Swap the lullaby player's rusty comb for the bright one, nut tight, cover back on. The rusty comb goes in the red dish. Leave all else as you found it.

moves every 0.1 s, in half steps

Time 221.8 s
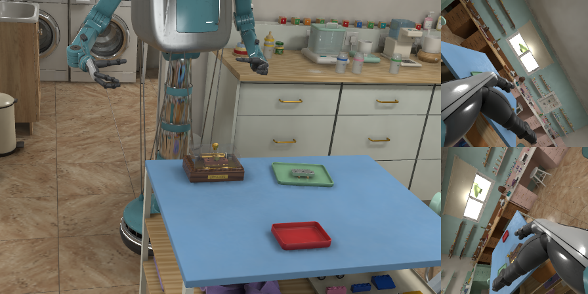C523 R425648747599489488493541409096t515488623i521606624m504606625e386625844 L543650818432483429429491570096t515512623i521394624m504394625e540626930

hold
L501486497
L504466494
L508442489
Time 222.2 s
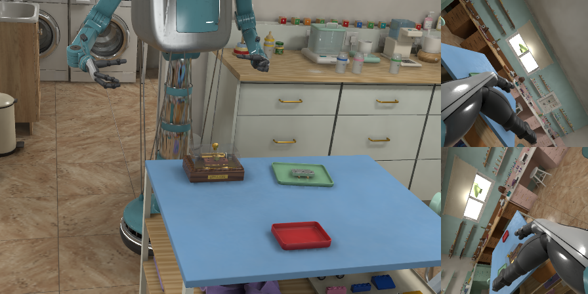C523 R425648747599489488493541409096t515488623i521606624m504606625e386625844 L544645817432483429429491570096t515512623i521394624m504394625e541626931

L511418486
L512400483
L513392480
L514388479
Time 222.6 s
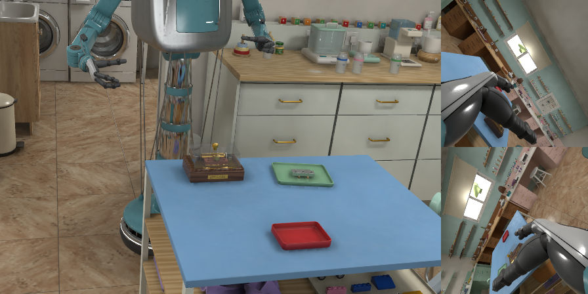C523 R425648747599489488493541409096t515488623i521606624m504606625e386625844 L546623813432483429429490570096t515512623i521394624m504394625e551620934

L514388479
L513394480
L512406483
L509422487
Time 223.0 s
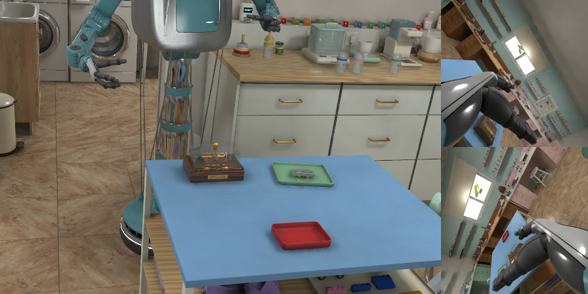C523 R425648747599489488493541409096t515488623i521606624m504606625e386625844 L549602809432484429429491570096t515512623i521394624m504394625e566613932

L506440490
L504458491
L504470494
L503482496
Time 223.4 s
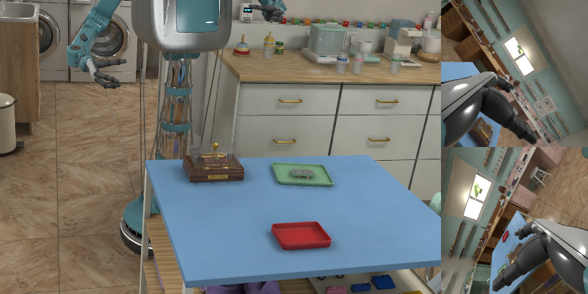C523 R425648747599489488493541409096t515488623i521606624m504606625e386625844 L550593808432483429429491570096t515512623i521394624m504394625e573608930

L502492499
hold
hold
hold
B502501497
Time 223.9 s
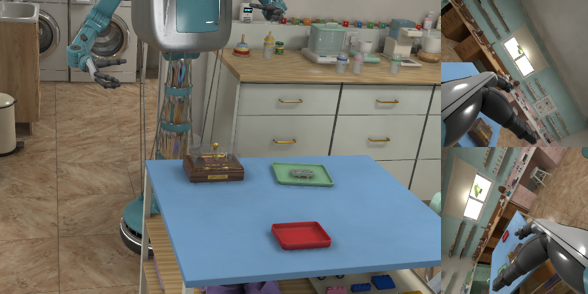C523 R425648747599489488493541409096t515488623i521606624m504606625e386625844 L550593808432483429429491570096t515512623i521394624m504394625e574608929

B506505489
B511510478
B517515467
B523519457
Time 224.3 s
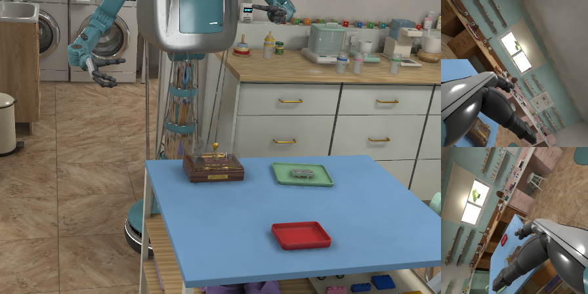C523 R422648749597489480486541410096t515488623i521606624m504606625e391625848 L552593799426483434435491575096t515512623i521394624m504394625e583608921

B528522448
B532525440
B536527434
B538529429
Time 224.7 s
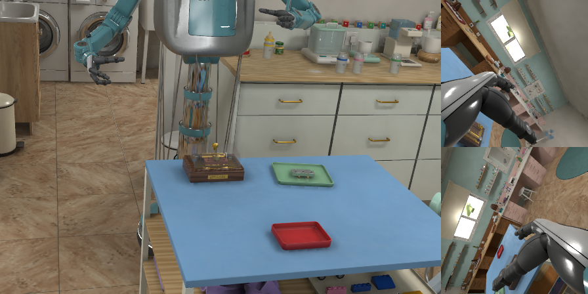C523 R418648753592489462469541414096t515488623i521606624m504606625e405625856 L556593778415483450451491586096t515512623i521394624m504394625e608608893

B540530425
B541531424
L499500498 B541531424
B540531425
